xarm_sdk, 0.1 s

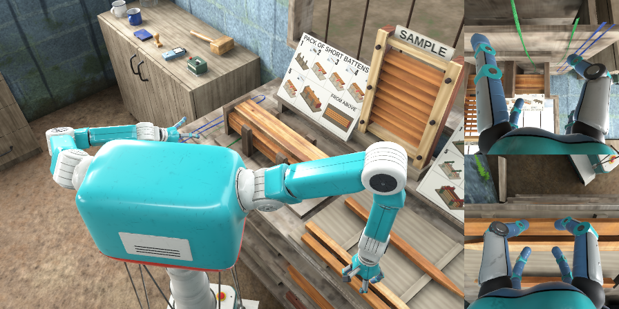R -11 -576 883, 0 1 -100, 100 3 0, 56, tips 0 -35 123, 35 0 123, 0 35 123, -35 0 123. L 496 94 933, 56 -53 -64, 16 82 -54, 100, tips 0 57 123, 90 0 114, 0 -57 123, -90 0 114. Base. Camera -686 -357 2093, 69 16 -71, 16 -98 -6
right.set_servo_cartesian([-11.0, -575.6, 883.0, 179.8, -0.3, 91.8])
right.set_gripper_position(378)
right.move_thumb(0.0, -34.8, 123.0)
right.move_index(35.1, 0.0, 122.7)
right.move_middle(0.0, 34.6, 122.8)
right.move_ring(-35.3, 0.0, 122.9)
left.set_servo_cartesian([496.1, 94.5, 932.9, -139.6, 33.2, -166.2])
left.set_gripper_position(675)
left.move_thumb(0.0, 57.0, 122.9)
left.move_index(90.0, 0.0, 113.8)
left.move_middle(0.0, -56.6, 123.2)
left.move_ring(-89.6, 0.0, 114.2)
base.move(0.0, 0.0, 0.0)

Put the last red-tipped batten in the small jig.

right.set_servo_cartesian([-16.8, -579.7, 869.1, 179.8, -0.2, 92.2])
right.set_gripper_position(379)
right.move_thumb(0.0, -34.9, 122.9)
right.move_index(35.2, 0.0, 122.4)
right.move_middle(0.0, 35.1, 122.6)
right.move_ring(-35.4, 0.0, 122.9)
left.set_servo_cartesian([496.0, 94.7, 933.1, -139.5, 33.2, -166.2])
left.set_gripper_position(673)
left.move_thumb(0.0, 56.5, 122.7)
left.move_index(94.0, 0.0, 110.2)
left.move_middle(0.0, -56.3, 123.0)
left.move_ring(-93.2, 0.0, 111.3)
base.move(0.0, -0.3, 0.0)
